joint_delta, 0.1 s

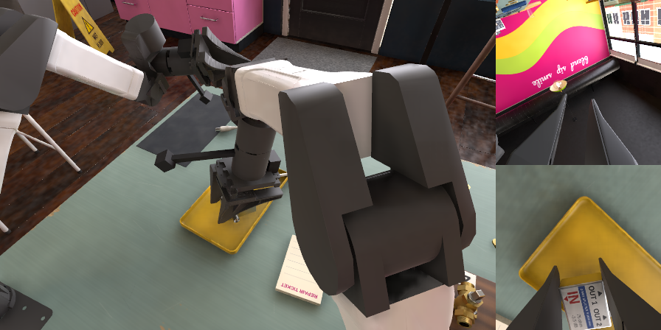R joints 40 38 75 68 78 87, 336 35 40, -15 15 -98, 73 69 0, 44. L joints 6 43 94 -63 22 -15, 607 91 159, 27 -96 10, 82 28 49, 26. Camera 73 -154 485, 62 29 -73, 39 -92 -4

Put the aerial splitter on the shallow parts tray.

R510512514469500509490
